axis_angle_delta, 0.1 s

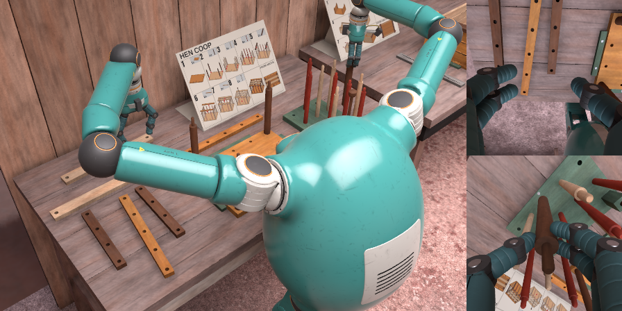R 453 -479 265, 1 0 -100, -79 61 0, 14, tips 0 -16 145, 12 14 146, -12 16 147. L 415 343 324, 0 1 -100, 9 -100 -1, 56, tips 0 37 146, 12 -36 147, -12 -36 147. Base. Camera -633 702 1179, 64 -41 -65, -54 -84 -1

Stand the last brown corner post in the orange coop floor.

right position: -1.8 -2.3 3.6; rotation: -0.23 0.87 -0.43 0.2; gripper: 0.1; thumb: 0.0 1.1 -0.4; index: 0.0 -0.6 -0.2; middle: 0.0 -1.1 -0.4
left position: 0.0 0.0 0.0; gripper: 5.5; thumb: 0.0 0.0 0.0; index: 0.0 0.0 0.0; middle: 0.0 0.0 0.0
base: 0.0 0.0 0.0
